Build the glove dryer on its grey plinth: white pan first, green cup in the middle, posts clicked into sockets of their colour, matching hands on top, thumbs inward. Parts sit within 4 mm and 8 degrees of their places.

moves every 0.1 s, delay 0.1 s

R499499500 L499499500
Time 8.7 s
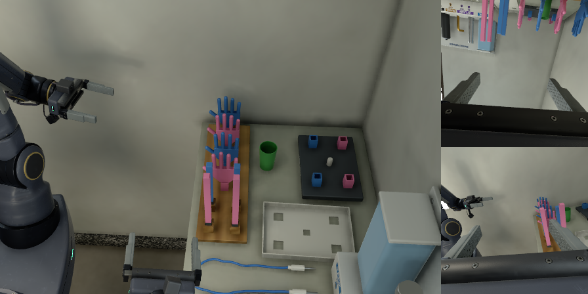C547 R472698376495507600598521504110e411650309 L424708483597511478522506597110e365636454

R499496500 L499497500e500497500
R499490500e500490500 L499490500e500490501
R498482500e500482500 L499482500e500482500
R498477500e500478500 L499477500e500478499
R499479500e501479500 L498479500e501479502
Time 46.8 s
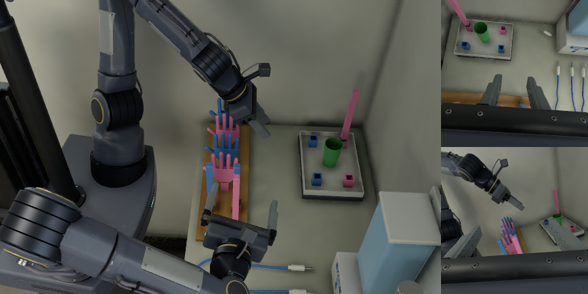C547 R512688394519507598596521480110e437640344 L527705455556583496493500400040e441628508

L463504459500500499500
L460510461
L462516464
L473523473499500500500
L486530483
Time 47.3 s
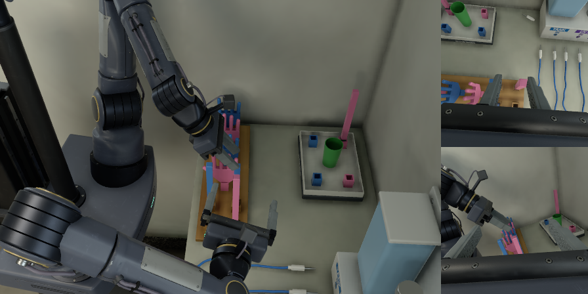C547 R512688394519507598596521480110e437640344 L508711434557582497493501400040e444627500

L500531492e509498472
L509529497
L512529499
L512528501
L511526501
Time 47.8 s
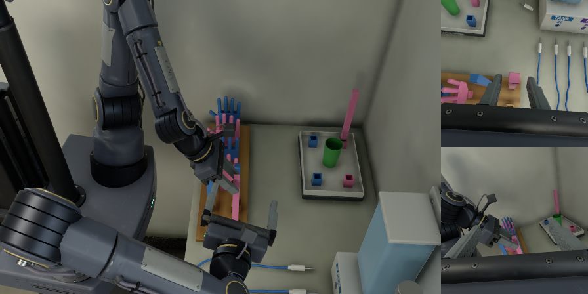C547 R512688394519507598596521480110e437640344 L510727430557582496493500400040e450626486

L509523501
L505514501
hold
hold
L499499501
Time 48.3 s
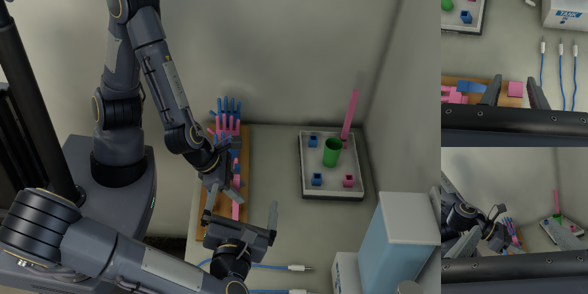C547 R512688394519507598596521480110e437640344 L514735430557582496493500400040e454628477

hold
hold
L500500501
hold
L500499501
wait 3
L499500501500500499460
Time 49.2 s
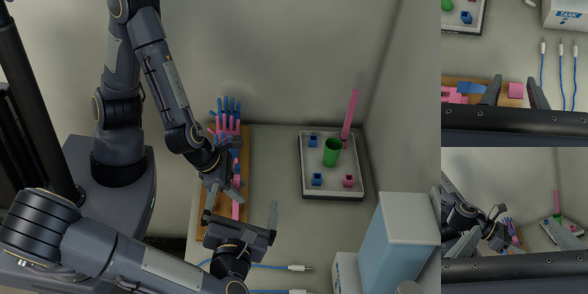C547 R512688394519507598596521480110e437640344 L514735430557582496493500400040e454628477

hold
L499500501500500500500
hold
hold
hold
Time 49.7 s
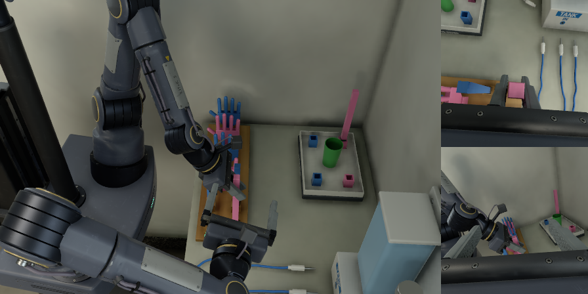C547 R512688394519507598596521480110e437640344 L514735430557582496493500400016e454628477

hold
hold
L499492501
L499481501
L499470501
L500463501
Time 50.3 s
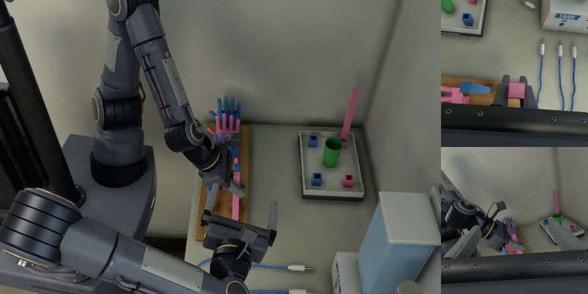C547 R512688394519507598596521480110e437640344 L514731430557582496493500400015e453627480

L505462503
L514466507
L526479511
L538495515
L546508517
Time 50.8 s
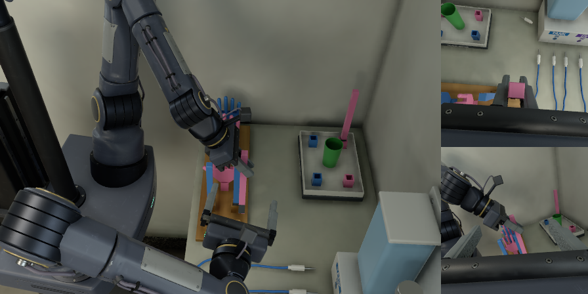C547 R512688394519507598596521480110e437640344 L520715433557582496493500400015e450627491

L551512517
L552511516
L551508516
L551505518
L552502520
